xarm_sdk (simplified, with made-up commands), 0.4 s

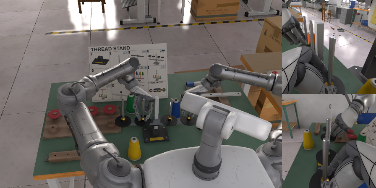R 552 -112 121, -49 17 -86, 32 95 1, 4, tips 16 35 133, 17 63 134, 7 47 76, -11 44 68. L 557 96 120, -58 16 -80, 25 97 1, 3, tips 16 -36 133, 18 -62 135, 7 -48 68, -11 -47 60. Base. Camera -358 210 1028, 76 -9 -64, -12 -99 -1
right.set_servo_cartesian([552.2, -112.2, 120.9, 179.5, -31.0, 161.9])
right.set_gripper_position(31)
right.move_thumb(16.0, 34.8, 133.5)
right.move_index(17.3, 62.5, 134.1)
right.move_middle(7.0, 47.0, 76.3)
right.move_ring(-10.8, 44.0, 67.9)
left.set_servo_cartesian([557.3, 96.3, 119.7, 179.4, -37.3, 165.6])
left.set_gripper_position(28)
left.move_thumb(16.2, -35.7, 133.4)
left.move_index(18.1, -62.2, 134.7)
left.move_middle(7.0, -48.3, 67.6)
left.move_ring(-10.7, -46.9, 60.2)
base.move(0.0, 0.0, 0.0)

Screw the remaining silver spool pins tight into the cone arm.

right.set_servo_cartesian([552.0, -111.4, 122.6, 179.5, -31.1, 161.4])
right.set_gripper_position(121)
right.move_thumb(15.0, 28.8, 134.5)
right.move_index(16.4, 71.8, 135.6)
right.move_middle(7.1, 47.0, 79.8)
right.move_ring(-10.8, 43.1, 70.9)
left.set_servo_cartesian([559.7, 94.8, 119.4, 179.6, -37.2, 165.5])
left.set_gripper_position(0)
left.move_thumb(20.1, -68.4, 118.5)
left.move_index(22.8, -32.8, 119.1)
left.move_middle(6.9, -47.9, 68.1)
left.move_ring(-10.7, -46.2, 60.5)
base.move(0.1, 0.1, 0.0)
